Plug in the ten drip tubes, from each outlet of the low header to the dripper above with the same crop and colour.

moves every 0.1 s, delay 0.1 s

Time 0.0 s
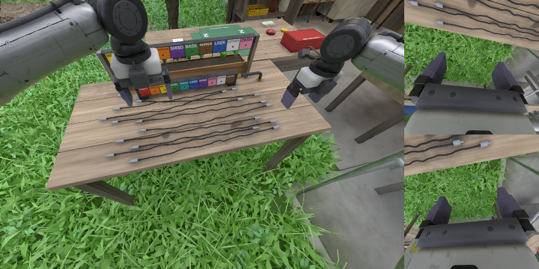C556 R580584337500600500597500525094e634551277 L465568324500600500597500525094e411534265 E486556

hold
E509508
E530526
E552545
E559552
E546540
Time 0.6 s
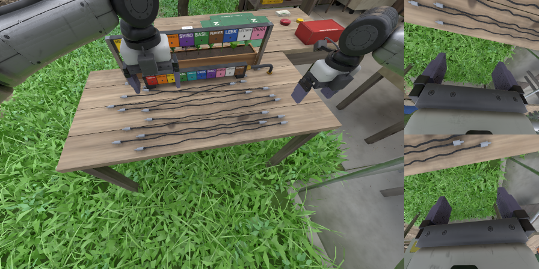C563 R593582328500600500599500513094e639549262 L477566329500600500599500512094e415532277 E493563

hold
hold
hold
hold
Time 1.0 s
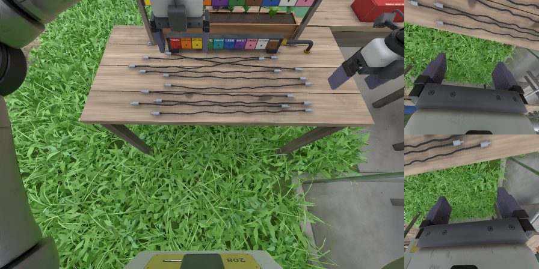C569 R604580318500600500600500500094e641547247 L489564334500600500600500500094e422531289 E500569

hold
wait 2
R500497500 L500497500
R500492500e500492500 L500492500e500492500
R500485500e500484500 L500485500e500484500
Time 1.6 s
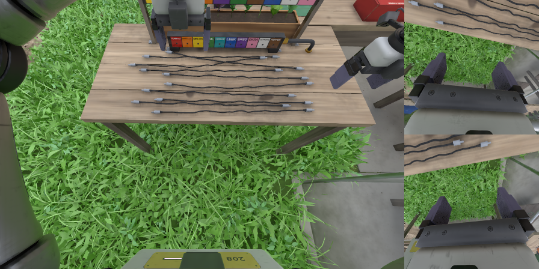C569 R604580318500600500600500500094e641547247 L489563334500600500600500500094e422530290 E500569

R500479501e500479500 L500479500e500479500
R500475500e500478500 L500475500e501478500
R500473500e500477500 L500473500e501477500
R500474500e500477500 L500474500e501476500
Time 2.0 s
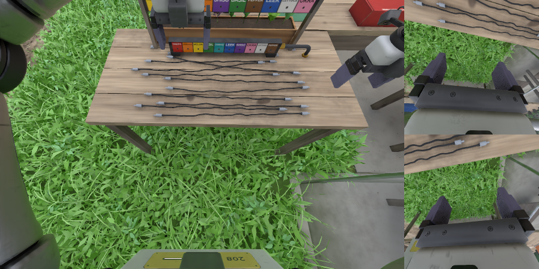C569 R604579318500600500600500500094e641547247 L489562334500600500600500500094e422530290 E500569

R500477500e500477500 L500477500e500477500
R500479500e500477500 L500478500e500477500
R500479500e500477500 L500479500e500477500
R500478500e500478500 L500479500e500478500
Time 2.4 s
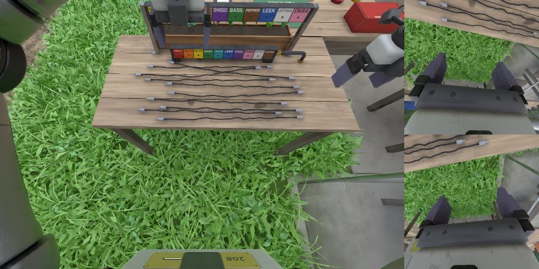C569 R604579318500600500600500500094e641547247 L489562334500600500600500500094e422530289 E500569

R500478500e500478500 L500478500e500478500
R500478500e500478500 L500478500e500478500
R500479500e500478500 L500479500e500478500
R500479500e500479500 L500479500e500479500
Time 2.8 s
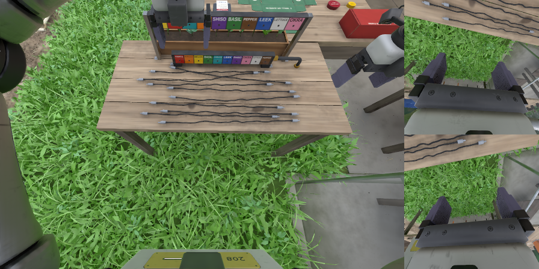C569 R604579318500600500600500500094e641547246 L489562334500600500600500500094e422530289 E500569

R500479500e500479500 L500479500e500479500
R500479500e500479500 L500479500e500479500
R500479500e500479500 L500479500e500479500
R500481500e500480500 L500481500e500480500
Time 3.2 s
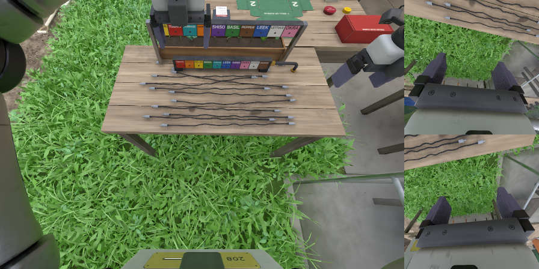C569 R604579318500600500600500500094e641547247 L489562334500600500600500500094e422530289 E500569

R500486500e501482500 L500486500e499483501
R500493500e501489500 Le499490501
hold
hold
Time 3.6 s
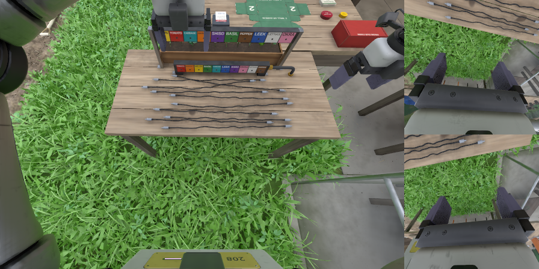C569 R604581318500600500600500500094e641547246 L489564334500600500600500500094e422531290 E500569

hold
hold
hold
R500500500 L500499500 B503500500
